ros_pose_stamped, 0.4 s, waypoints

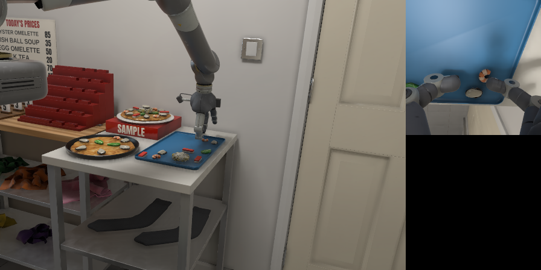R 734 -234 40, 13 3 -99, 97 20 14, 39, tips 0 -32 158, 30 125 157, 0 30 161, -30 124 157. Base. Camera -378 -673 379, 90 35 -27, 38 -92 6
pose: {position: {x: 0.7340, y: -0.2339, z: 0.0395}, orientation: {x: 0.631, y: 0.772, z: 0.056, w: 0.041}}
gripper: {position: 0.0388}
thumb: {thumb_x: 0.0000, thumb_y: -0.0321, thumb_z: 0.1577}
index: {index_x: 0.0303, index_y: 0.1245, index_z: 0.1569}
middle: {middle_x: 0.0000, middle_y: 0.0300, middle_z: 0.1606}
ring: {ring_x: -0.0303, ring_y: 0.1243, ring_z: 0.1572}
base: {forward: 0.0000, left: 0.0000, turn_left: 0.000}

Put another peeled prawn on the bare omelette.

pose: {position: {x: 0.7671, y: -0.2350, z: 0.0313}, orientation: {x: 0.674, y: 0.736, z: 0.053, w: 0.047}}
gripper: {position: 0.0396}
thumb: {thumb_x: 0.0000, thumb_y: -0.0324, thumb_z: 0.1579}
index: {index_x: 0.0303, index_y: 0.1237, index_z: 0.1573}
middle: {middle_x: 0.0000, middle_y: 0.0302, middle_z: 0.1605}
ring: {ring_x: -0.0303, ring_y: 0.1249, ring_z: 0.1573}
base: {forward: 0.0001, left: 0.0000, turn_left: 0.000}
